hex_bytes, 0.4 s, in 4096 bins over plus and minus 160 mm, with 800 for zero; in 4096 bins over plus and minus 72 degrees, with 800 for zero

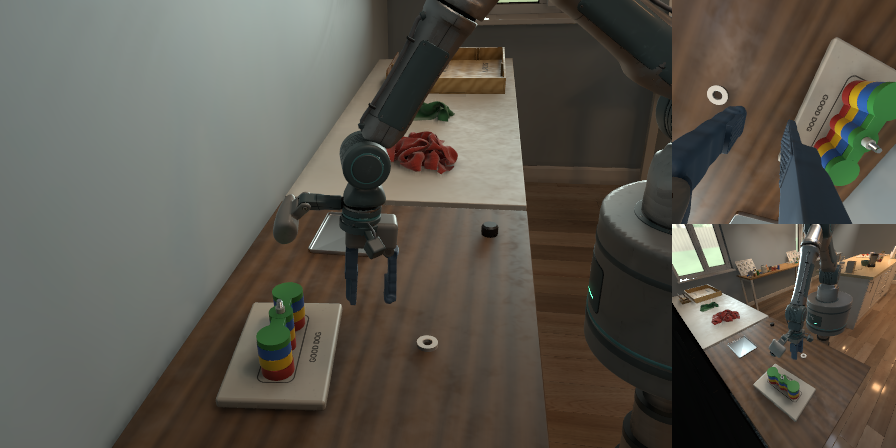R 0 605 919, -9 100 0, -100 -9 1, 47. Base. Camera 725, -3 45 89, 100 6 0

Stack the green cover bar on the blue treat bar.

7DA3EFA117E18087AA79D800800800
